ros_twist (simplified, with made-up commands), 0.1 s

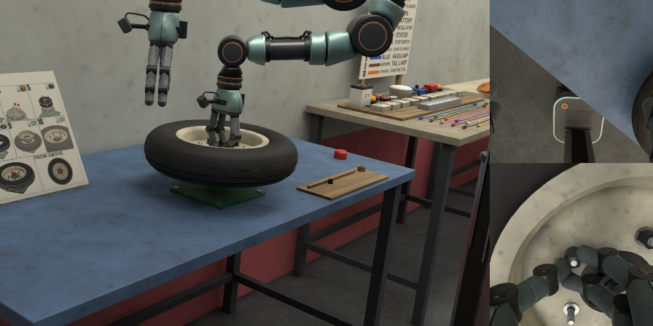R 514 -216 135, 1 0 -100, 63 -78 0, 0, tips 0 -9 145, 12 12 147, -12 -3 141. L 638 91 314, 0 0 -100, 0 -100 0, 126, tips 0 75 145, 12 -74 147, -12 -74 147. Base. Camera 506 1303 528, -3 -96 -27, -100 1 9

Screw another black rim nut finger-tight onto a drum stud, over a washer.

right_twist: {linear: {x: 0.000, y: 0.000, z: 0.000}, angular: {x: 0.00, y: 0.00, z: 0.00}}
right_gripper: {position: 0.000}
right_thumb: {thumb_x: 0.000, thumb_y: -0.120, thumb_z: 0.050}
right_index: {index_x: 0.000, index_y: 0.110, index_z: 0.050}
right_middle: {middle_x: 0.000, middle_y: 0.030, middle_z: 0.020}
left_twist: {linear: {x: 0.000, y: 0.000, z: 0.000}, angular: {x: 0.00, y: 0.00, z: 0.00}}
left_gripper: {position: 0.126}
left_thumb: {thumb_x: 0.000, thumb_y: 0.000, thumb_z: 0.000}
left_index: {index_x: 0.000, index_y: 0.000, index_z: 0.000}
left_middle: {middle_x: 0.000, middle_y: 0.000, middle_z: 0.000}
cmd_vel: {linear: {x: 0.000, y: 0.000}, angular: {z: 0.00}}
